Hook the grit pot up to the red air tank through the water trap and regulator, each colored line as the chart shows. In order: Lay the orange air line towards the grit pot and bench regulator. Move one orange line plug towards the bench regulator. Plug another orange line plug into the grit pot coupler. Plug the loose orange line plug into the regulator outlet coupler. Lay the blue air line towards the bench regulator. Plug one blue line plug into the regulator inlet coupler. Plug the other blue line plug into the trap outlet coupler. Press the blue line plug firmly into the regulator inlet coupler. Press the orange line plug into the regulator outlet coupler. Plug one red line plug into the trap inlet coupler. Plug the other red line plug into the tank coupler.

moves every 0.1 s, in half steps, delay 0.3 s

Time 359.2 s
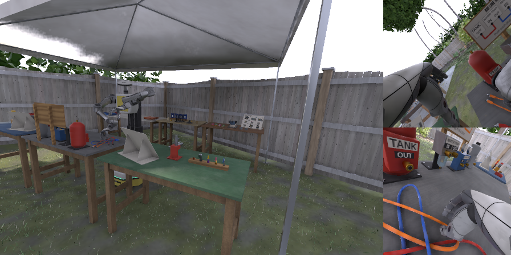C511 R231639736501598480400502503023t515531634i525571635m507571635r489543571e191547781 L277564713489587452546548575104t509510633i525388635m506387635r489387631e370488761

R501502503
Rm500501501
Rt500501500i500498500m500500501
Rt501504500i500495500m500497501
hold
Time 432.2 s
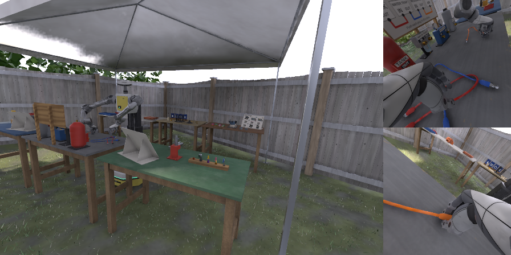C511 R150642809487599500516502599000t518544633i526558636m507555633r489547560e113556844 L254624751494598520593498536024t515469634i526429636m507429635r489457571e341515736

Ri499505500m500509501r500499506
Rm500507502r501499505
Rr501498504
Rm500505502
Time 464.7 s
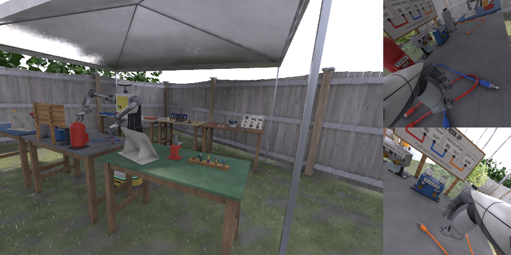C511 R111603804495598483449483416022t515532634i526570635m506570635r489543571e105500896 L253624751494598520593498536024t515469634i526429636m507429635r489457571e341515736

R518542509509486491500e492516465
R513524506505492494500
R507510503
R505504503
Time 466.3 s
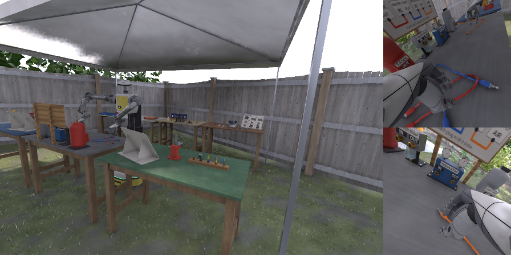C511 R115624800512599495449502414026t515530634i526572635m506572635r489543571e101511883 L253624751494598520593498536024t515469634i526429636m507429635r489457571e341515736

R488496479499516502500
R494496486500510500500
R498498495500506500500
R501498498
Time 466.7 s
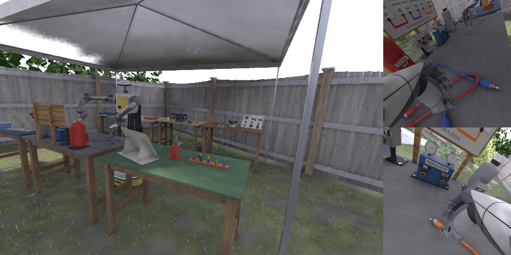C511 R110624792511599493432502426026t515530634i526572635m506572635r489543571e101516877 L253624751494598520593498536024t515469634i526429636m507429635r489457571e341515736

hold
R502498501
hold
hold
R500514500
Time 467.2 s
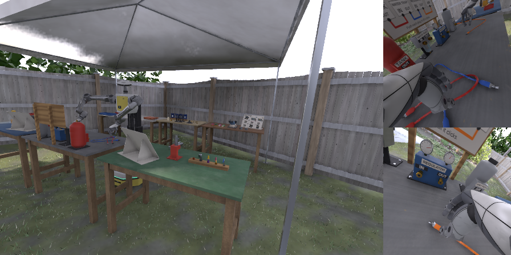C511 R110624790511599493430502429026t515530634i526572635m506572635r489543571e101516875 L253624751494598520593498536024t515469634i526429636m507429635r489457571e341515736

R497532496501502503500
R495544496503502504500e500532471
R498550495503502504500e501536470
R500550496e503538470
R501548498501502503500
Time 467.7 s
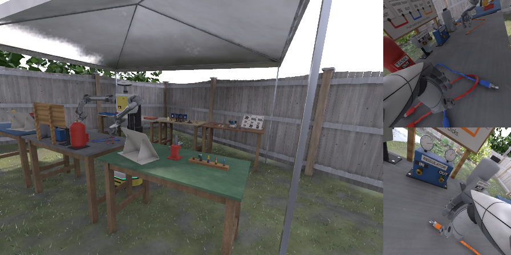C511 R109629789510599493429502429026t515530634i526572635m506572635r489543571e101519874 L253624752494598520593498536024t515469634i526429636m507429635r489457571e341515736

R503536499
R504524500
R502510501
R504504502
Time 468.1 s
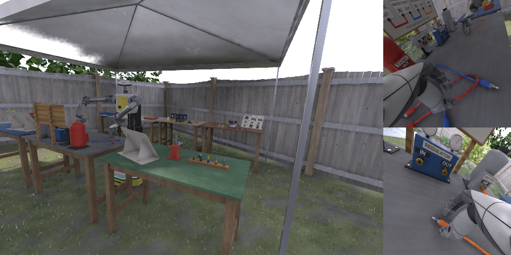C511 R108640788509599495429503430026t515530634i526572635m506572635r489543571e101526868 L253624751494598520593498536024t515469634i526429636m507429635r489457571e341515736

hold
hold
Rt501504500i500498500m501499501
Rt501505500i500496500m501497501
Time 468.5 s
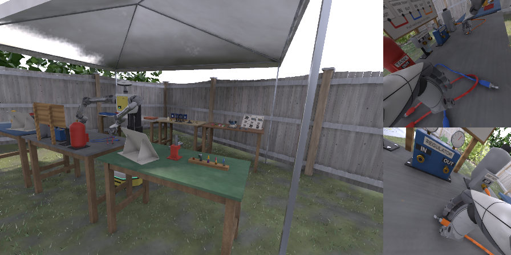C511 R108642788508600494428502430026t515530634i526572635m506571634r489543571e101529867 L254624752494598520593498536024t515469634i526429636m507429635r489457571e341515736

Rt501505500
Rt501504500i500496500m500497501
R505504504t501504500i500496500m500497501
Rt501504500i500496500m500497501
Rt501504500i500496500m500497501
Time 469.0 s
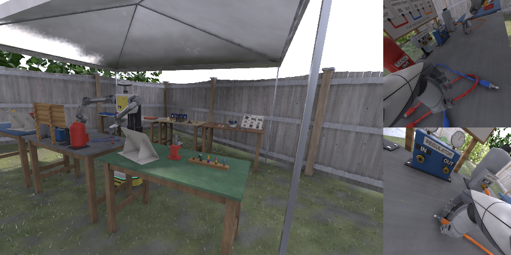C511 R108642788508600494428501430017t516535634i526568635m507568634r489543571e101529867 L253624751494598520593498536024t515469634i526429636m507429635r489457571e341515736

Rt500499500i500501500m500496501
Rt500502499i499499499m499500500
Rt501512496i498494498m499497498r500500499
Rt503523491i498489496m499492496r500500497
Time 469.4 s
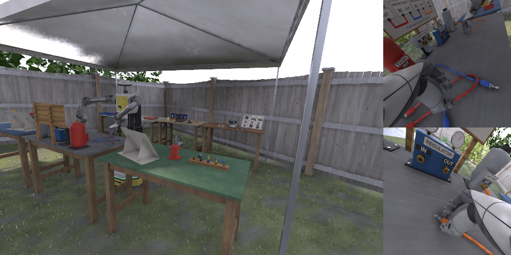C511 R108642788508600494428501430012t516537635i526565636m507566635r489543571e101529867 L254624751494598520593498536024t515469634i526429636m507429635r489457571e341515736

Rt503528488i498486495m500488495
R503492504t503527489r500500497
R503472504t502526489r500500497
R500450500501504498500t502526489r500500497
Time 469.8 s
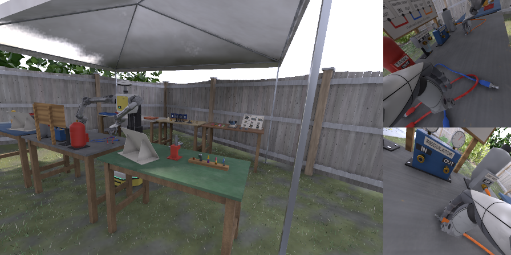C511 R109642788508600494429502430010t517539634i525565635m506565634r489543569e101529867 L254624751494598520593498536024t515469634i526429636m507429635r489457571e341515736

R497436492504514497500t502526489r500500497
R498442486504524495500t502526489r500501497
R497464479505532494500t502526489r500501497
R496484476506534492500t502526489m498488495
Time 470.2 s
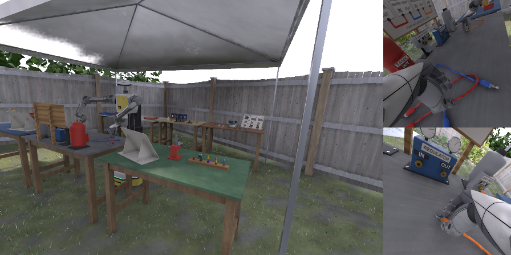C511 R108635788509599495427503432009t517540634i526565635m508565634r489543565e101526869 L253624751494598520593498536024t515469634i526429636m507429635r489457571e341515736

R492494476506534492500t502526489r500501498
R493498477506534492500t502526489
R495498478506534492500t502526489r500501499
R495496478504534491500t502526489r500502499
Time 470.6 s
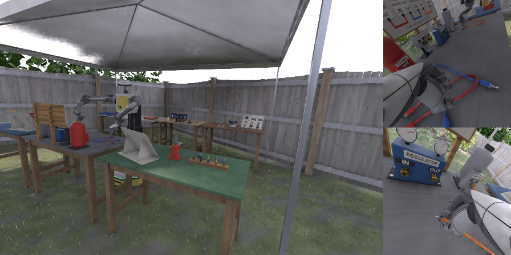C511 R107629783513599496413509451009t517540634i526565635m507565634r489544562e101523865 L253624751494598520593498536024t515469634i526429636m507429635r489457571e341515736

R495496478504534491500t502526489
R494498480504534491500t502526489
R494498480503534488500t502526489
R493496479503534488500t502526489
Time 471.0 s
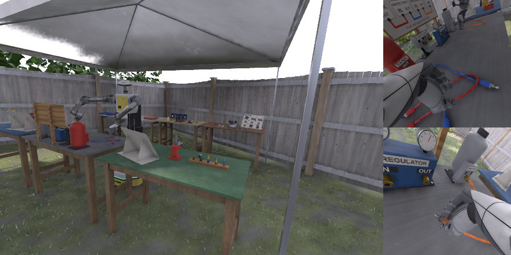C511 R106628778519598496405517475009t517540634i526565635m506565634r489546560e102526858 L253624751494598520593498536024t515469634i526429636m507429635r489457571e341515736

R494498480503534488500t502525489e509512467
R494498480502532487500t501525489e510514465
R494498480500532487500t501525489
R493498479499534488500t501525489
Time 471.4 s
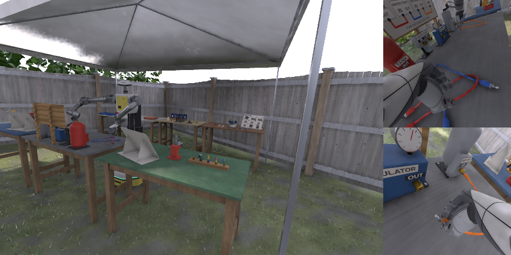C511 R104628773526596493403526501009t517539634i526564635m506565634r489547560e103529852 L253624751494598520593498536024t515469634i526429636m507429635r489457571e341515736

R492498476499534488500t501525489
R489498468499530488500t501525489
R484498459498522490500t501525489
R484496459498514495500t501525489
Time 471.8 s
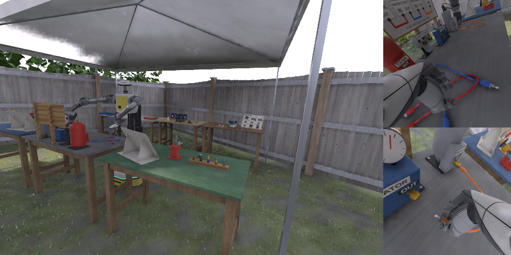C511 R103628768532594486410535525009t517540634i526564635m506565635r489547560e105531847 L253624751494598520593498536024t515469634i526429636m507429635r489457571e341515736

R488496470t501525490
R493498483t501525490i497486495
R497498492t501525490
Rt501525489
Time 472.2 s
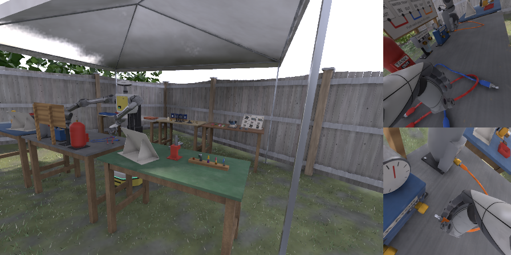C511 R099628759536591480417541537009t517540634i526564635m506565634r489547560e108535840 L253624751494598520593498536024t515469634i526429636m507429635r489457571e341515736

Rt501526489
Rt500526489
Rt500525490
Rt500525490
Rt500525490
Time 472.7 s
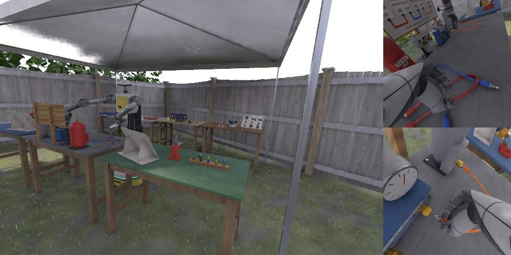C511 R099628757535591480416541537009t517539634i525564635m506565634r489547560e109536837 L253624751494598520593498536024t515469634i526429636m507429635r489457571e341515736

Rt500526489
Rt500526489
Rt500526489
Rt500526489
Rt499526489
R502496501500502500500t499526489
R502496496t499526489
R502494492501502498500t499525489
R501494489t499525489
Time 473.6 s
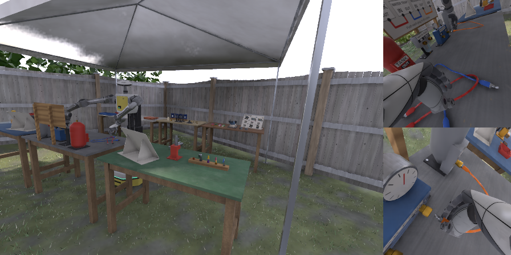C511 R098628757535591480416540537009t517539634i525564635m506564634r489547560e109536838 L253624751494598520593498536024t515469634i526429636m507429635r489457571e341515736

R499494488500502500500t499525489
R499496488t499525490
R498498490t498525490
R497498492t498525490
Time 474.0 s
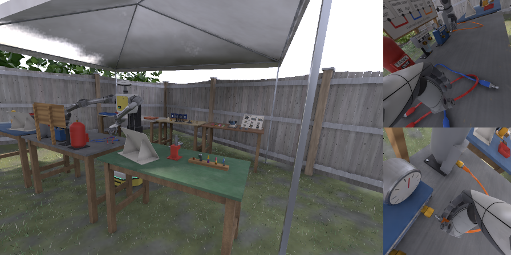C511 R098628755536591480417541538009t517539634i525564635m506564634r489547560e110536836 L253624751494598520593498536024t515469634i526429636m507429635r489457571e341515736

R498498495t498525489
Rt498526489
Rt498526489
Rt498526489
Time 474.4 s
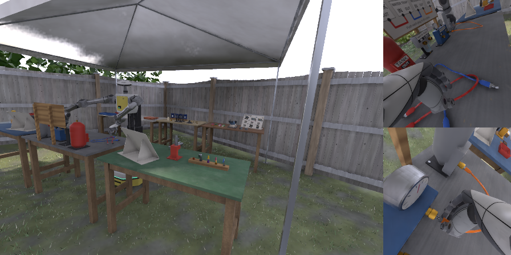C511 R097628753536591480417541539009t517539634i525564635m506564634r489547560e111537833 L253624751494598520593498536024t515469634i526429636m507429635r489457571e341515736

Rt498526489
Rt498526489
Rt498525489
Rt497525489
Rt497525489
Rt497525490
Rt497525490
Rt497525490
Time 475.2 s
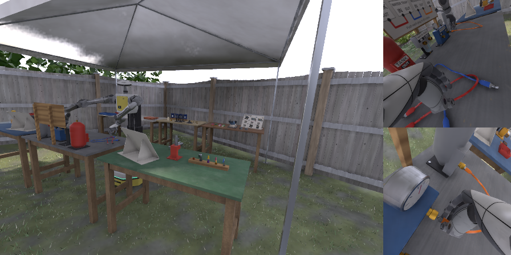C511 R097628753536591480417541539009t517539634i525564635m506564634r489547560e111537833 L253624751494598520593498536024t515469634i526429636m507429635r489457571e341515736

R499496497t497525490
R498496490t497526490
R496498485t497526490i499488496
R495500482500502500500t496526490
R494500480t496526489
R493498477t496527489
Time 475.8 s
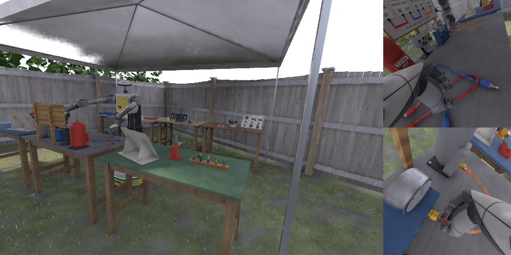C511 R097628752536591480417541539009t517538634i525564635m506564634r489547560e112537832 L253624752494598520593498536024t515469634i526429636m507429635r489457571e341515736

R494498480t503528488m500490495
Rt503528488
R499500488t503528488
R501500494t503528488
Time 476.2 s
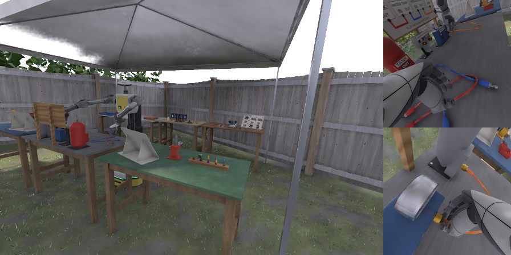C511 R096628750536591480418541540009t517538634i526563635m506564634r489547560e114538829 L254624752494598520593498535024t515469634i526429636m507429635r489457571e341515736

R504500500t503528488
R505500503t503527488i498488495
R506500505t503527489
Rt503526489
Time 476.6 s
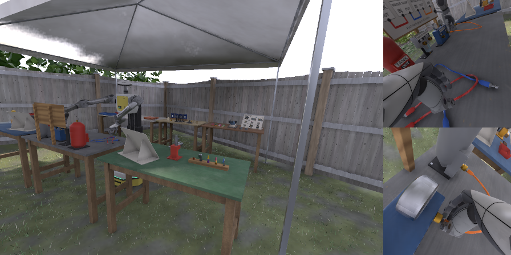C511 R096628750536591480418541540009t517539634i526563635m506564634r489547560e114538829 L254624752494598520593498536024t515469634i526429636m507429635r489457571e341515736

Rt503526489
Rt503526489
Rt503526489
Rt502516494i498492497m500493497
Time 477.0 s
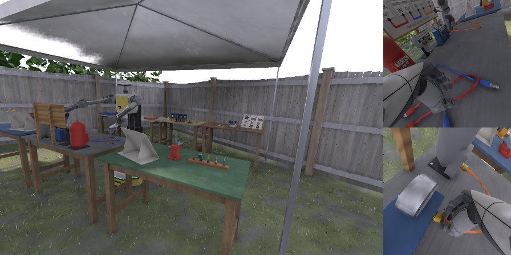C511 R096628750535591480418541540009t517539634i526563635m507564634r489547560e113537830 L253624751494598520593498536024t515469634i526429636m507429635r489457571e341515736

Rt500503499i500499499m500499499
R504500500t500499500i500501500m500501500
hold
R502494505t500499500i500501500
R498476514i500501500m500501500
R497454525501496503500t499496500i500504500m500504500
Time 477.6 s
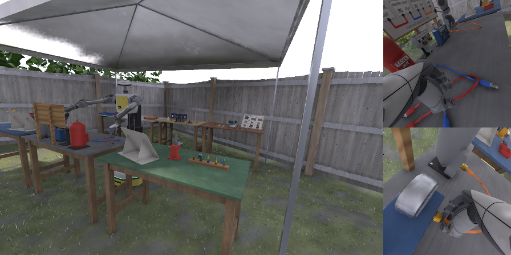C511 R096628750535591480418541540012t516538634i526565635m507566634r489547560e113537830 L253624751494598520593498536024t515469634i526429636m507429635r489457571e341515736

R503430530502488510500t499494500i500505500m500505500r500498504
R514426527501482516500i500503500r500499505
R530440517501478521500i500501500m500501501r500499506
R539458506501474525500r500499506
